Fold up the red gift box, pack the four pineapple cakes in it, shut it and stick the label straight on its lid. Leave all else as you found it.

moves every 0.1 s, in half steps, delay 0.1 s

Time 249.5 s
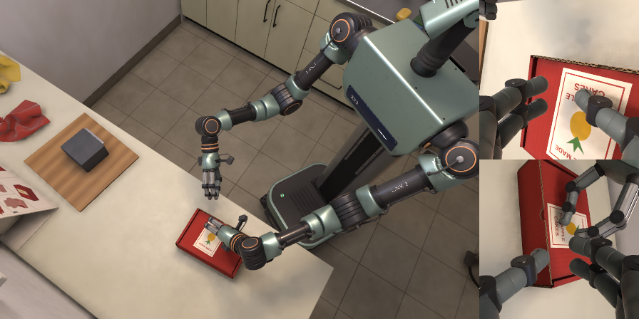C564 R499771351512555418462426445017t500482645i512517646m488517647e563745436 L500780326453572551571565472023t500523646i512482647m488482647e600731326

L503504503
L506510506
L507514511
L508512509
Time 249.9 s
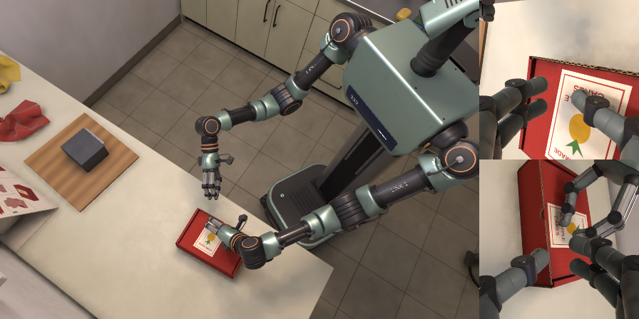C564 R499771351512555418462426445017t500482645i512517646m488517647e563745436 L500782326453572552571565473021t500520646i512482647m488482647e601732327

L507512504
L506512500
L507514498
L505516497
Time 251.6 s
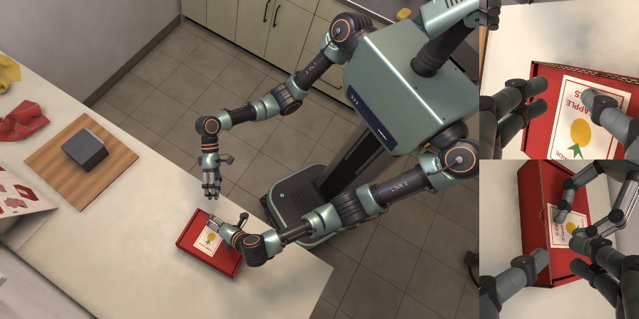C564 R499771351512555418462426445017t500482645i512517646m488517647e563745436 L501780327453572551571565473029t500528648i512482647m488482647e601733328

R501498502 L506494500t500493498
R499488516 L527476500
R499478531 L551458499
R498474541 L566448497
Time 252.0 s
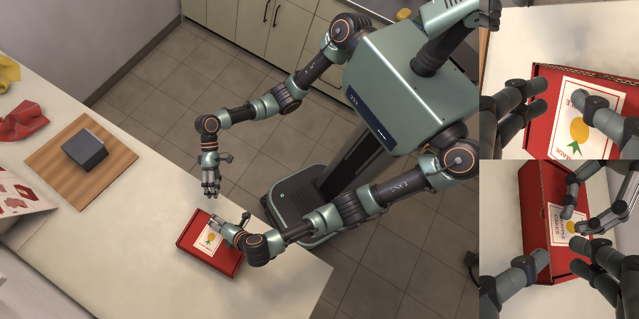C564 R498770353512555418462426444017t500482645i512517646m488517647e563745436 L504777327453572551571565473020t500519646i512482647m488482647e603734329

R498474541 L566446497
R496474541 L566446497
R495476536 L559452499
R497484522 L538468499
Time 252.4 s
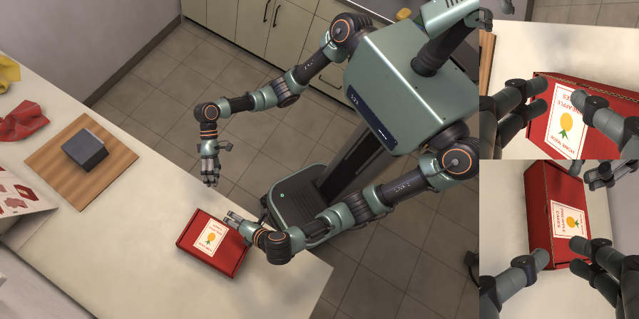C564 R498765362512555418462426445017t500482645i512517646m488517647e561745444 L517766327453572551570565473020t500519645i512482647m488482647e613742331

hold
R502498501
hold
hold
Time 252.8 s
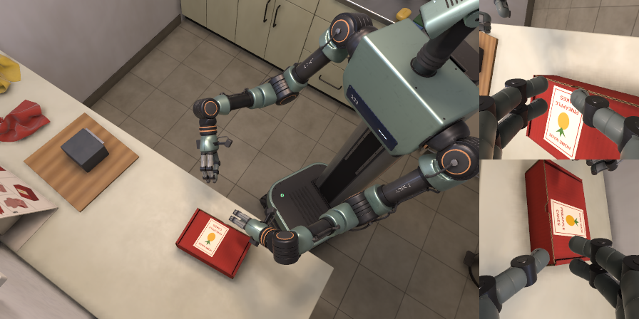C564 R497764364512555418462426445017t500482645i512517646m488517647e561745446 L520764326453572551571565473020t500519645i512482647m488482647e615743331

L504498501
hold
hold
hold
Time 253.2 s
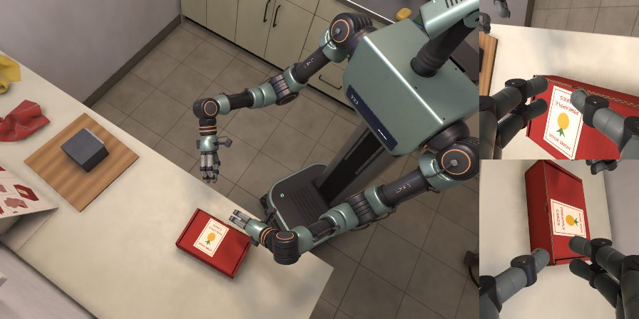C564 R497764364512555418462426445017t500482645i512517646m488517647e561745446 L520764327453572552571565473020t500519645i512482647m488482647e615743331

hold
hold
hold
hold
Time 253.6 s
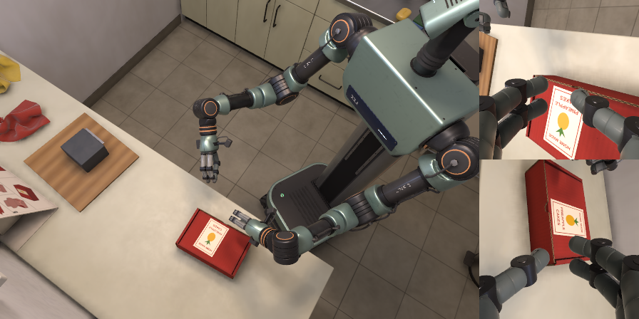C564 R497764364512555418462426445017t500482645i512517646m488517647e561745446 L520764326453572552571565473020t500519645i512482647m488482647e615743331

hold
hold
hold
hold
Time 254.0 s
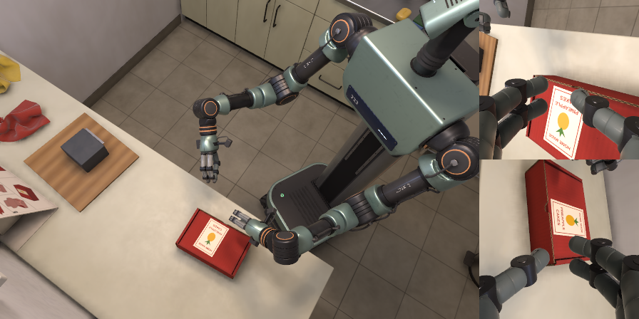C564 R497764364512555418462426445017t500482645i512517646m488517647e561745446 L520764326453572552571565473020t500519645i512482647m488482647e615743331

done
